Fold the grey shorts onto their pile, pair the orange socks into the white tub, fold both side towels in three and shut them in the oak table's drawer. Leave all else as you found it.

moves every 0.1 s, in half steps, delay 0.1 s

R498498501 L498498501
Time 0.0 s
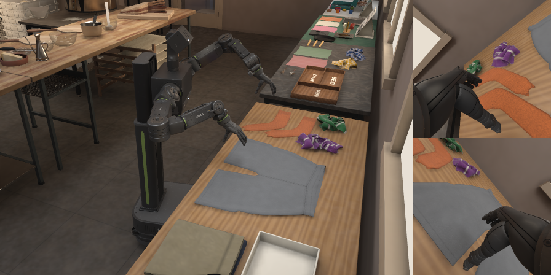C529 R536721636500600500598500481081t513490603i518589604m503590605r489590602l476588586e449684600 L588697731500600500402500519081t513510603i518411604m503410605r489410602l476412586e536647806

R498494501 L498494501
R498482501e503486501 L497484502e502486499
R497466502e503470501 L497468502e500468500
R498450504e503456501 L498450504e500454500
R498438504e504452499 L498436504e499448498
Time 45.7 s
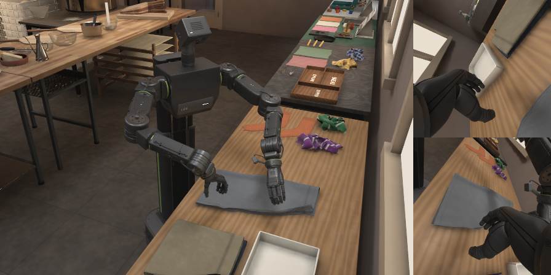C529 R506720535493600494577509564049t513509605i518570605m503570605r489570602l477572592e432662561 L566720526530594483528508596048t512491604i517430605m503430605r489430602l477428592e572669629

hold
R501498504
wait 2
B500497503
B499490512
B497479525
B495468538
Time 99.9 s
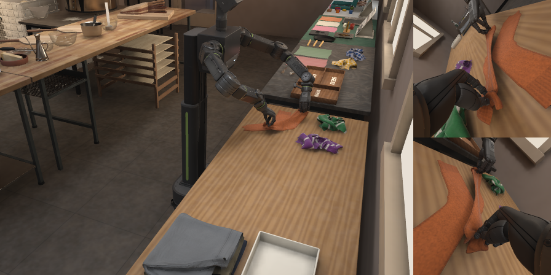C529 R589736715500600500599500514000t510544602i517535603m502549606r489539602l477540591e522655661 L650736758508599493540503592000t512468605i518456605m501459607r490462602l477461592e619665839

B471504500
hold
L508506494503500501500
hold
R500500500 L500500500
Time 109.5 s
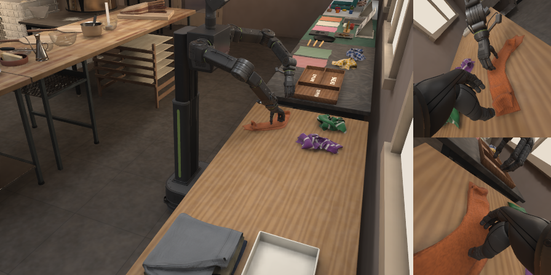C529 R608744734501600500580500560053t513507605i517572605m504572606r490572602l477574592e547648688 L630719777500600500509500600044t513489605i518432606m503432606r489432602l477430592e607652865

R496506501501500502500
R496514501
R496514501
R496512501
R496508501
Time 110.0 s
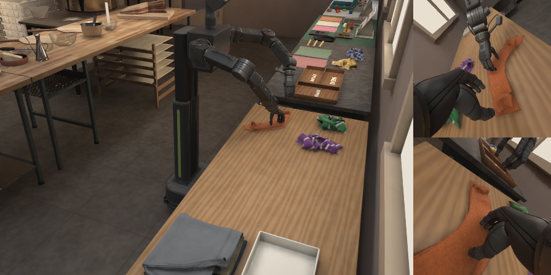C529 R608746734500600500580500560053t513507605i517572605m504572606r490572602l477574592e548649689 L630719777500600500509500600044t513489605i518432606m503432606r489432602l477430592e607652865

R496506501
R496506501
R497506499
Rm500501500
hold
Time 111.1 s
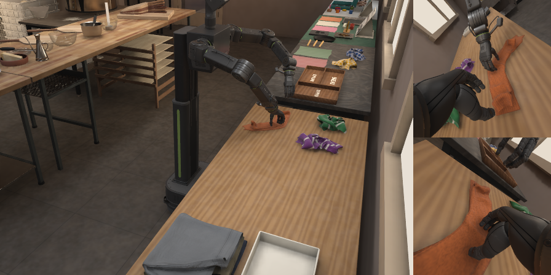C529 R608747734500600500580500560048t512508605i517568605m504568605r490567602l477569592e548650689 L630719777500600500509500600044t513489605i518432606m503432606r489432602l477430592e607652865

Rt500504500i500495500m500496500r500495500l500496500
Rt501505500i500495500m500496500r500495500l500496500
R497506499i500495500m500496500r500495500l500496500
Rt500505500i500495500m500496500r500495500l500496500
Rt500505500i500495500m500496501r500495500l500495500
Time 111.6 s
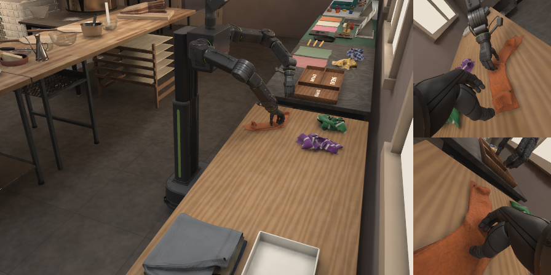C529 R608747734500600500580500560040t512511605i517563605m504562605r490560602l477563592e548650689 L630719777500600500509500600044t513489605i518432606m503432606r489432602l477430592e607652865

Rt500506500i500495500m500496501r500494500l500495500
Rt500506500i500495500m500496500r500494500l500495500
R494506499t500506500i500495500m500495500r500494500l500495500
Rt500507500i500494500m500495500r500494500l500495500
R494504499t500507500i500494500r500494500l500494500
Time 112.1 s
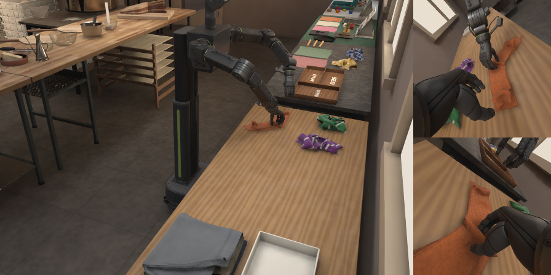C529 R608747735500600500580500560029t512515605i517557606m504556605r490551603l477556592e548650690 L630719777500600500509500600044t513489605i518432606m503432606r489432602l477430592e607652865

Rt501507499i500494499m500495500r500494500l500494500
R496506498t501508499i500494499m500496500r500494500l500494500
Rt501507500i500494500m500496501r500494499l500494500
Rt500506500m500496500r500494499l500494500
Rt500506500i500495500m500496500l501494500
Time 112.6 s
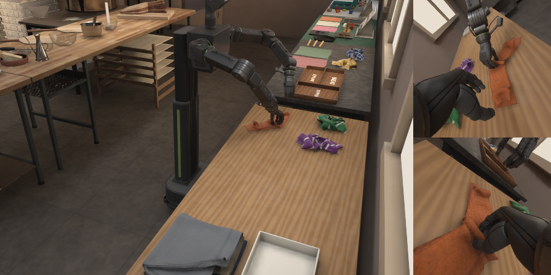C529 R608747734500600500580500560014t513523605i517549605m504549605r490542603l476547592e548650690 L630719777500600500509500600044t513489605i518432606m503432606r489432602l477430592e607652865

Rt500508499i500493499m500495500l501495500
Rt500508499i500493499m500496500
Rt500503499i500493498m500495500
Ri500498499m500495500
Rm500495500
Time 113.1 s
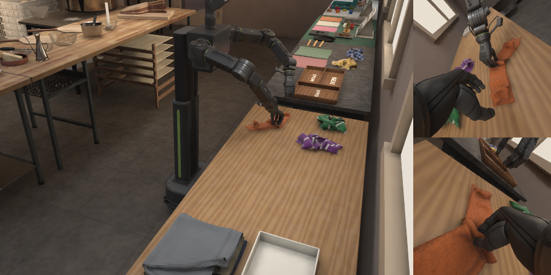C529 R608747734500600500580500560006t512526605i518544606m504544605r489539602l477540592e548649690 L630719777500600500509500600044t513489605i518432606m503432606r489432602l477430592e607652865

Rt501511498i500496499m500499499
R494506499t503523493i499489496m500496497
Rt504533485i498483492m501493495
Rt505535483i498481491m501491495
hold
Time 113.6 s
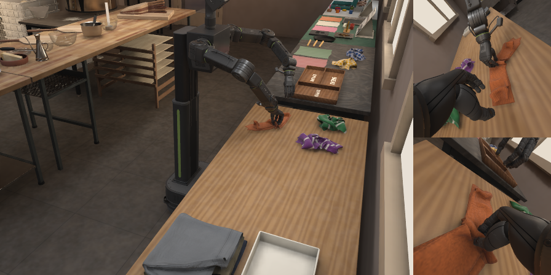C529 R608747734500600500580500560003t512527605i518543606m504543605r489539602l477540592e548650690 L630719777500600500509500600044t513489605i518432606m503432606r489432602l477430592e607652865

Rt505534483
hold
Rt505535483m499490495
hold
hold
hold
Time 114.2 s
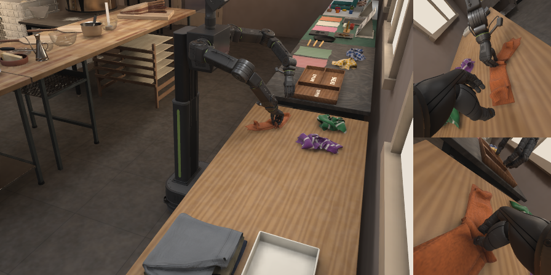C529 R608747734500600500580500560003t513528605i518543606m507543606r489540603l477540592e548650690 L630719777500600500509500600044t513489605i518432606m503432606r489432602l477430592e607652865

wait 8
R496504501
hold
hold
R496506501
hold
hold
hold
R496484501
R496464501
R497446499
R497440499t504534482i498481490m497489494
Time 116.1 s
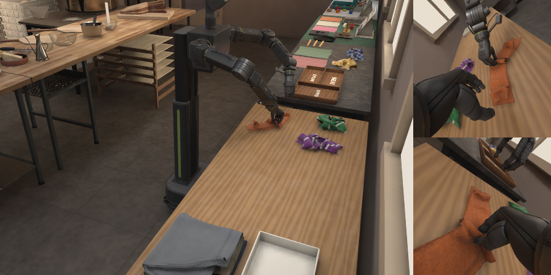C529 R608744734500600500580500560002t513528605i518543606m507543606r489540603l477540592e547648689 L630719777500600500509500600044t513489605i518432606m503432606r489432602l477430592e607652865

R496438501
R494438502
R497438502e498442501
R496440501e493450497
R497440502e488456494
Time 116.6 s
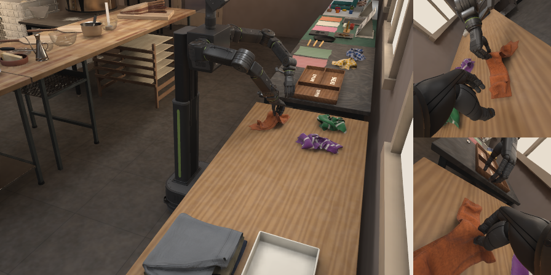C529 R608730734500600500580500560002t513529605i518543606m507544606r489540603l477540592e547636687 L630719777500600500509500600044t513489605i518432606m503432606r489432602l477430592e607652865

R494440502e486468490
R495440503e480476485
R495444503e478486481
R494460502e483494485
R496480501
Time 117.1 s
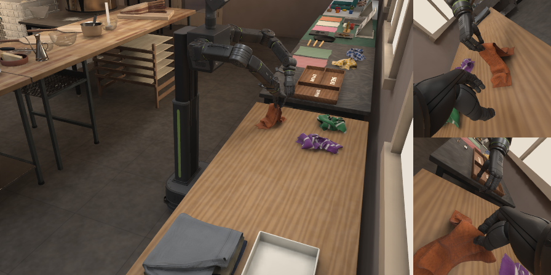C529 R608717734500600500580500560002t513529605i518543606m507544606r489540603l477540592e543629684 L630719777500600500509500600044t513489605i518432606m503432606r489432602l477430592e607652865

hold
hold
hold
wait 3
R498478501500498500500e493502493 L496486505500496500500
R498458501500496500500e481502484 L496474512500492500500
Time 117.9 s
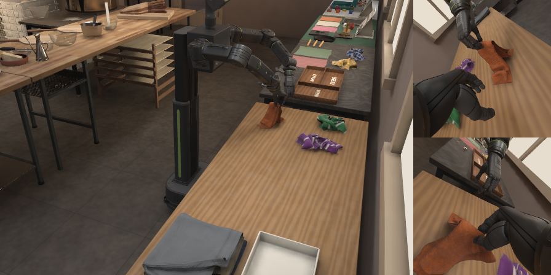C529 R608716734500600500580500560002t513529605i518543606m507544606r489540603l477540592e541628683 L630719777500600500509500600044t513489605i518432606m503432606r489432602l477430592e607652865

R498442501500496500500 L496464515500490500500
R497440499500496500500 L495462518500488500500
R500440500500496500500 L496460515500488500500
R502440499500496500500 L497462517500488500500
R502440499500496500500 L496462515500488500500
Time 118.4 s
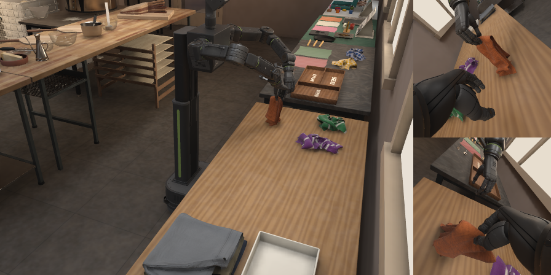C529 R608705734500600500578500563002t513529605i518543606m507544606r489540603l477540592e537626680 L630712780500600500502500600044t513489605i518432606m503432606r489432602l477430592e605649869

R500440500500496500500 L496464515500488500500
R500440500500494500500 L496462515500488500500
R502442499500494500500 L497462517500488500500
R508448487500490500500 L494462519500488500500
R517456479500486500500 L493462522500488500500
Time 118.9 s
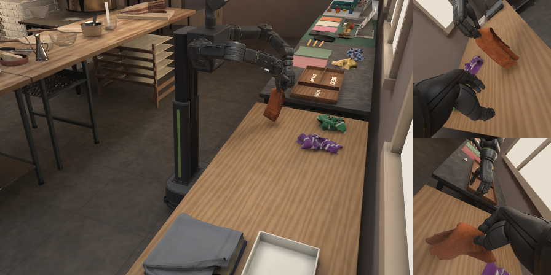C529 R609693734500600500576500566002t513529605i518543606m507544606r489540603l477540592e534623679 L630704783500600500492500600044t513489605i518432606m503432606r489432602l477430592e603645874

R521462471500482500500e501514497 L493464525502488499500
R524464469500482500500 L494464526500486500500
R524464469500482500500 L494464526500486500500
R524464469500482500500 L493462525500486500500
R524464469500480500500 L493462525501486502500e488482521
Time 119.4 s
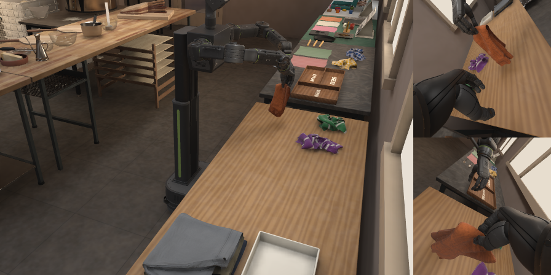C529 R614684728500600500567500574002t513529605i518543606m507543606r489540603l477540592e534625678 L629696788501600500482501598044t513489605i518432606m503432606r489432602l477430592e599642880

R524466471500482500500 L494466523501486502500
R515476480500488500500 L496476515
hold
R498494497499498498500 L497496502
R497498499
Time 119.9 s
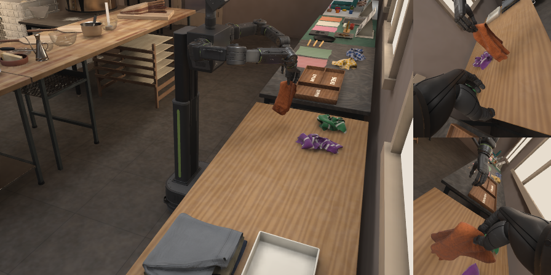C529 R619678723499600500558500581002t513529605i518543606m507543606r489540603l477540592e537627680 L628690793500600500474500597044t513489605i518432606m503432606r489432602l477430592e596640884

hold
hold
hold
hold
L496498498
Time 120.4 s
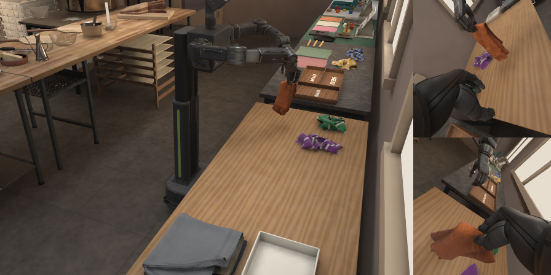C529 R619678723500600500558500581002t513529605i518543606m507543606r489540603l477540592e537627680 L628690793500600500474500597044t513489605i518432606m503432606r489432602l477430592e596640884

R497498499
hold
hold
hold
R497500499
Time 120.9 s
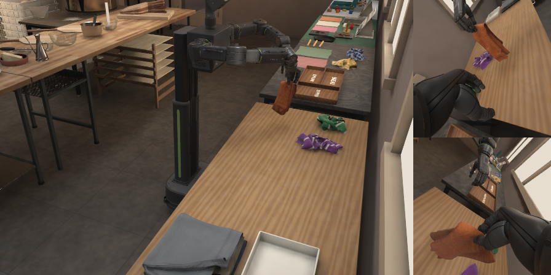C529 R619678723500600500558500581002t513529605i518543606m507543606r489540603l477540592e537627680 L628690792500600500474500597044t513489605i518432606m503432606r489432602l477430592e596640884

hold
hold
R497498499
hold
hold
B501497500
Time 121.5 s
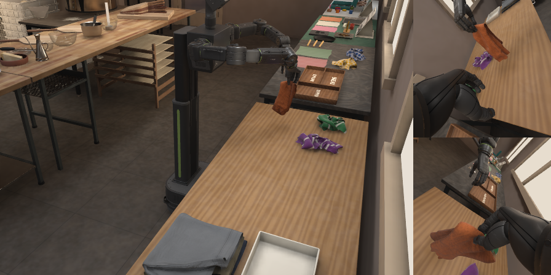C529 R619678723500600500558500581002t513529605i518543606m507543606r489540603l477540592e537627680 L628690792500600500474500597044t513489605i518432606m503432606r489432602l477430592e596640884

B502492500
B503486500
B504481500
B505476500
B506472500
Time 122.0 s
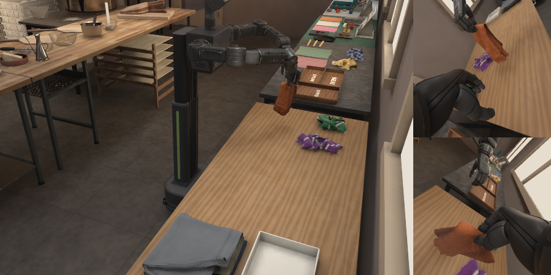C529 R617678717500600499558501581002t513529605i518543606m507543606r489540603l477540592e535627675 L627690786500600500474500597044t513489605i518432606m503432606r489432602l477430592e595639879

B507468500
B508463500
B509459500
B510455500
B510451500
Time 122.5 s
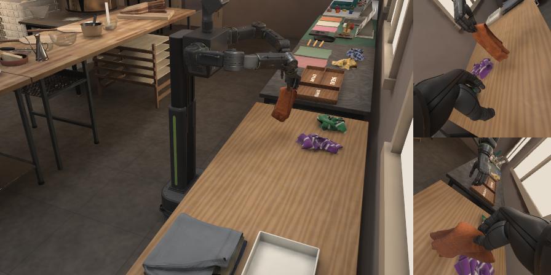C529 R613678698500600499558501581002t513529605i518543606m507543606r489540603l477540592e531627657 L622690768500600500474500597044t513489605i518432606m503432606r489432602l477430592e591640861

B511446500
B512443500
B513440500
B514438500
B514435500
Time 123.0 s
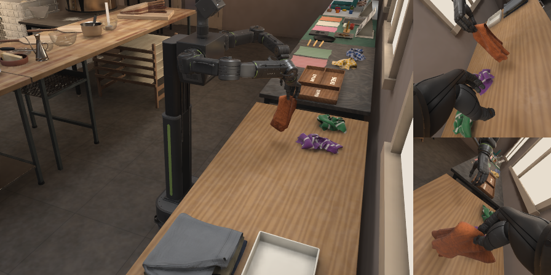C529 R606678668500600500558500581002t513529605i518543606m507543606r489540603l477540592e524627629 L615690738500600500474500597044t513489605i518432606m503432606r489432602l477430592e584639833

B515432500
B515430500
B516428500
B516427500
B516426500
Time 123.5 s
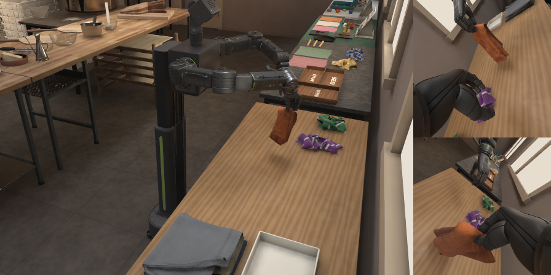C529 R597678632500600500558500581002t513529605i518543606m507543606r489540603l477540592e516627593 L606690701500600500474500597044t513489605i518432606m503432606r489432602l477430592e575640797

B516425500
B516425500
B516425500
B516425500
B516425500
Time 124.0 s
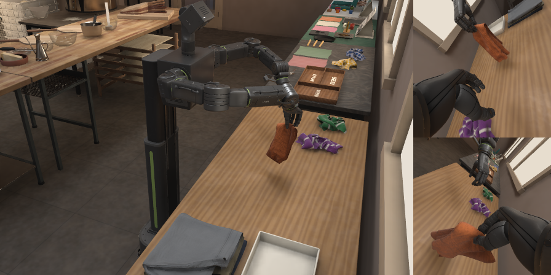C529 R588678592500600500558500581002t513529605i518543606m507543606r489540603l477540592e507627553 L597690662500600500474500597044t513489605i518432606m503432606r489432602l477430592e566640758

B516426500
B516427500
B516429501
B515431501
B514433500
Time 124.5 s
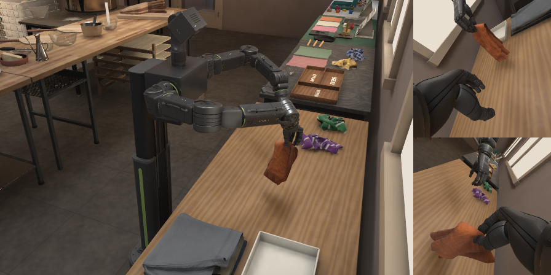C529 R579678554500600500558500581002t513529605i518543606m507543606r489540603l477540592e498627515 L588690623500600500474500597044t513489605i518432606m503432606r489432602l477430592e557640719

B514435499
B514438500
B513441500
B512444500
B511447500
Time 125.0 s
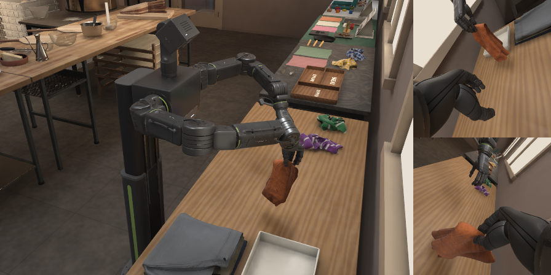C529 R571678520500600500558500581002t513529605i518543606m507543606r489540603l477540592e490627481 L580690590500600500474500597044t513489605i518432606m503432606r489432602l477430592e549640685

B510451500
B509456500
B509460500
B508464500
B507469500
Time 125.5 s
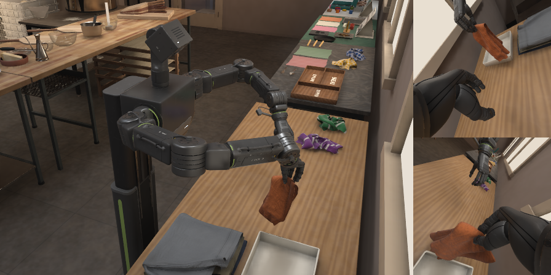C529 R565678497500600500558500581002t513529605i518543606m507543606r489540603l477540592e484627456 L574690566500600500474500597044t513489605i518432606m503432606r489432602l477430592e543640660

B506473500
B505478500
B504483500
B502488500
B501493500
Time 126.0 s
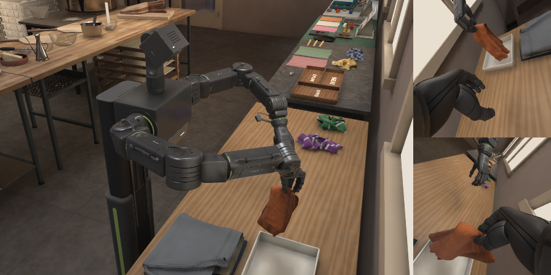C529 R562678484500600500558500581002t513529605i518543606m507543606r489540603l477540592e481627442 L572690554500600500474500597044t513489605i518432606m503432606r489432602l477430592e540640647

hold
hold
hold
hold
hold
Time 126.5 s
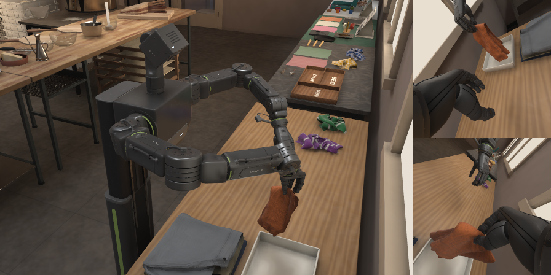C529 R562678484500600499558500581002t513529605i518543606m507543606r489540603l477540592e480627441 L571690554500600500474500597044t513489605i518432606m503432606r489432602l477430592e539640645

hold
hold
hold
hold
hold
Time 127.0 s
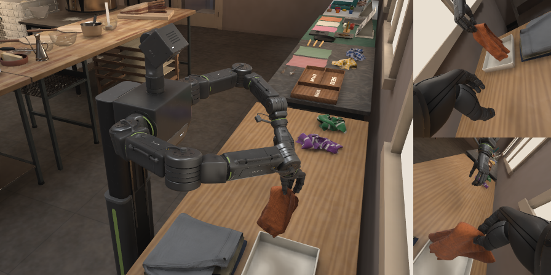C529 R562678484500600500558500581002t513529605i518543606m507543606r489540603l477540592e480627441 L571690553500600500474500597044t513489605i518432606m503432606r489432602l477430592e539640645

hold
hold
hold
hold
hold
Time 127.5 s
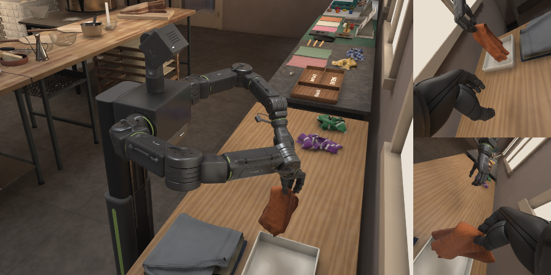C529 R562678484500600500558500581002t513529605i518543606m507543606r489540603l477540592e480627441 L571690553500600500474500597044t513489605i518432606m503432606r489432602l477430592e539640645

hold
hold
hold
hold
hold
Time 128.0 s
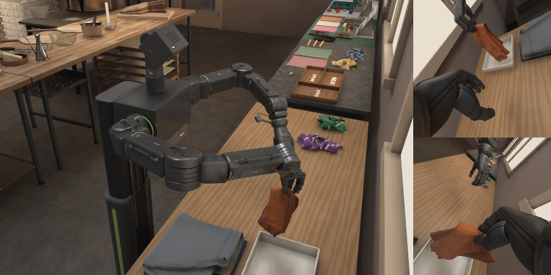C529 R562678484500600500558500581002t513529605i518543606m507543606r489540603l477540592e480627441 L571690553500600500474500597044t513489605i518432606m503432606r489432602l477430592e539640645

hold
R504510488498500497500
R512520475497502495500
R518530466495502493500
R520532462494502492500
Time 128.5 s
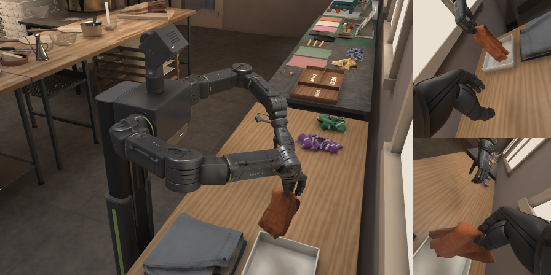C529 R564680481502600498559500581002t513529605i518543606m507543606r489540603l477540592e480628441 L571690554500600500474500597044t513489605i518432606m503432606r489432602l477430592e539640645

R520532462494502492500
R518532466494504492500
R512538475494502492500
R506544484495502493500
R502550489497500495500e504522502
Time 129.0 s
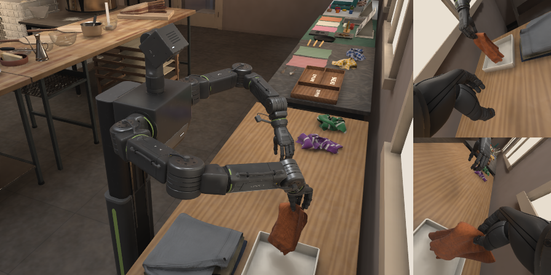C529 R568688474507600494560500580002t513529605i518543606m507544606r489540603l477540592e481633441 L571690553500600500474500597044t513489605i518432606m503432606r489432602l477430592e539640645

R499550491497500495500
R494546487497500495500
R489540481497500495500
R487534477
R486534476498500497500
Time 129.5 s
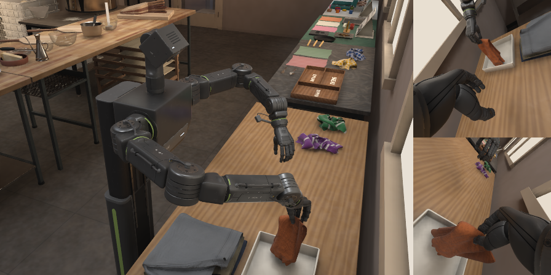C529 R568698471510599492560500580002t513529605i518543606m507544606r489540603l477540592e481638440 L571690554500600500474500597044t513489605i518432606m503432606r489432602l477430592e539640645

R486534476497500495500
R484534477
R486532476497500495500
R485534474
R485534474498500497500
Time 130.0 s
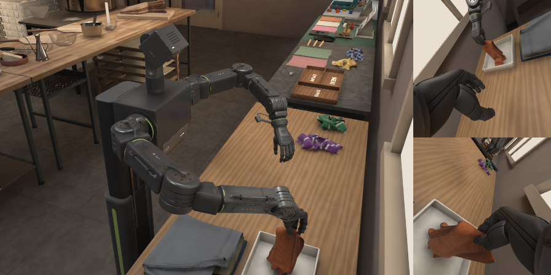C529 R565706466513599490560500580002t513529605i518543606m507544606r489540603l477540592e477642438 L571690553500600500474500597044t513489605i518432606m503432606r489432602l477430592e539640645

R484534473498500497500
R482534471498500497500e488516494
R481536469498500497500
R481536469
R483534468498500497500
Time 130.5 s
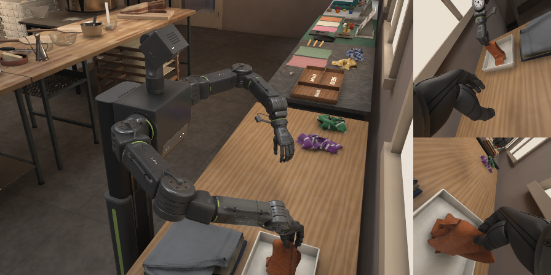C529 R562714459516598489560500580002t513529605i518543606m507544606r489540603l477540592e474646436 L571690553500600500474500597044t513489605i518432606m503432606r489432602l477430592e539640645

R484534470
R482534471498500497500
R482534471498500497500
R483534468
R482534471498500497500
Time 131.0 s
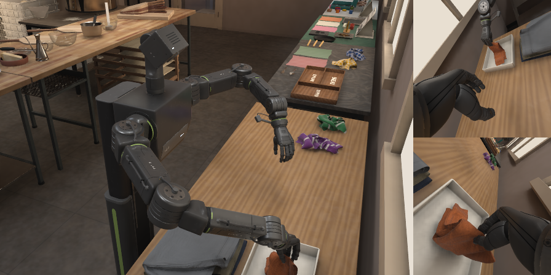C529 R559722452518598487560500580002t513529605i518543606m507544606r489540603l477540592e471652434 L571690553500600500474500597044t513489605i518432606m503432606r489432602l477430592e539640645

R482534471
R484532473
R484532473497500499500
R484532473496500498500
R484532473e495516503
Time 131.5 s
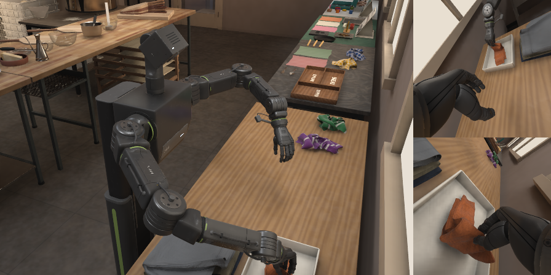C529 R556729446519597486560500580002t513529605i518543606m507544606r489540603l477540592e468657434 L571690553500600500474500597044t513489605i518432606m503432606r489432602l477430592e539640645

R484532473
R482532474499500498500
R484532473
R484530473499500498500
R488520482
